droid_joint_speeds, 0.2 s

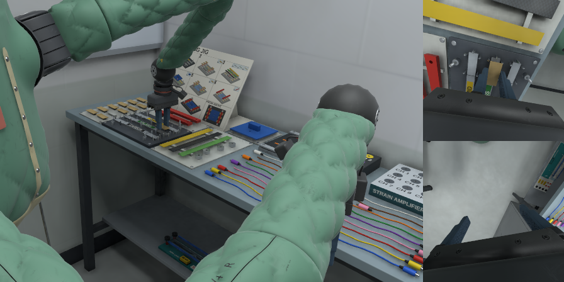R joints 82 30 -79 107 -95 98 -104, 721 -7 1072, 0 0 -100, 0 100 0, 110. L joints 116 40 115 109 -99 -45 7, 190 876 872, 0 0 -100, -54 -84 0, 24. Torso joints 724. Base. Camera 637 -671 1500, -15 91 -39, 98 19 5

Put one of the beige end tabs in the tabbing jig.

[0.00, 0.00, 0.00, 0.00, 0.00, 0.00, 0.00, 0.00, -0.05, 0.05, 0.09, -0.04, 0.05, 0.05, -0.02, 0.83, 0.000, 0.000, 0.000, 0.00]
